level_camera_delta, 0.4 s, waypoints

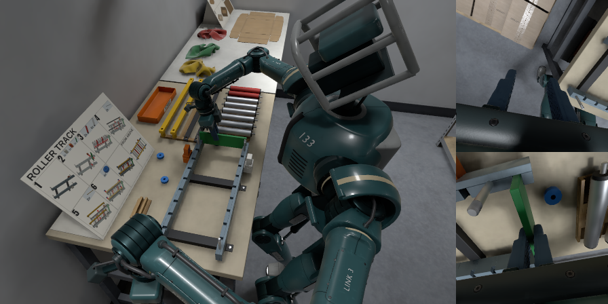R -48 757 859, 25 97 -5, 21 0 98, 7. L -138 611 220, 0 100 0, -1 0 100, 45. Base. Camera 843, 0 70 71, 100 0 0

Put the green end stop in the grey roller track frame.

R501502501500500499513 L500500500 B500500500
